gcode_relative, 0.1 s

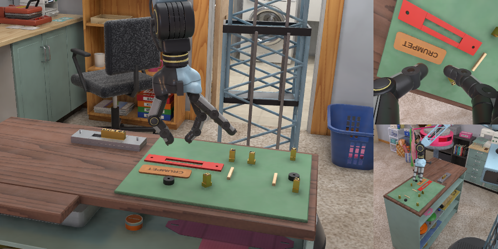R 730 -251 911, -2 6 -100, -23 97 6, 25, tips 0 -25 176, 30 119 162, 0 24 178, -30 124 157. Camera 1850 -148 1359, -93 -7 -35, -9 100 3

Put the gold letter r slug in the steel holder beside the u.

G91 G1 X13.8 Y16.9 Z-1.3 A0.2 B-0.2 C7.7 S25.5
